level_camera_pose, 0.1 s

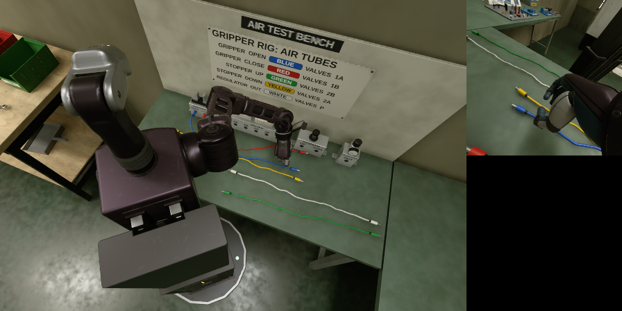R 243 962 487, 35 94 -1, -27 9 -96, 8, tips 15 25 90, 15 55 91, 5 37 62, -8 34 55, -18 33 50. Base. Camera 1046, 1 89 46, 100 -1 0
R561741372535594499473509404008t500500500i500500500m500500500r500500500l500500500 B500500500

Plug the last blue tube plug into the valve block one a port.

R562744372535594499473509404009l501500499
